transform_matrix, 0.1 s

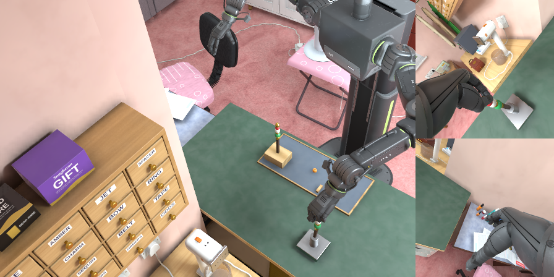R 456 -349 316, 0 0 -100, 100 0 0, 81, tips 13 -10 103, 18 89 104, 3 90 105, -11 90 102, -24 88 86. L 644 441 211, -1 1 -100, -100 -2 1, 0, tips 17 -35 102, 16 -45 104, 7 -48 103, -8 -34 51, -17 -33 46. Base. Camera 1162 920 1433, -26 -60 -76, -83 53 -14
right matrix: -0.001 1.000 -0.002 0.456 1.000 0.001 0.001 -0.349 0.001 -0.002 -1.000 0.316; gripper: 0.081; thumb: 0.013 -0.010 0.103; index: 0.018 0.089 0.104; middle: 0.003 0.090 0.105; ring: -0.011 0.090 0.102; little: -0.024 0.088 0.086
left matrix: 0.016 -1.000 -0.010 0.644 -1.000 -0.016 0.005 0.441 -0.005 0.010 -1.000 0.211; gripper: 0.000; thumb: 0.017 -0.035 0.102; index: 0.016 -0.045 0.104; middle: 0.007 -0.048 0.103; ring: -0.008 -0.034 0.051; little: -0.017 -0.033 0.046
base: 0.000 0.000 0.000

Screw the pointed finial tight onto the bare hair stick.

right matrix: -0.001 1.000 -0.003 0.456 1.000 0.001 0.001 -0.350 0.001 -0.003 -1.000 0.316
left matrix: -0.360 -0.933 0.000 0.643 -0.933 0.360 0.001 0.443 -0.001 0.000 -1.000 0.212; thumb: 0.015 -0.056 0.091; index: 0.017 -0.033 0.098; middle: 0.004 -0.037 0.098; ring: -0.008 -0.034 0.049; little: -0.017 -0.033 0.044
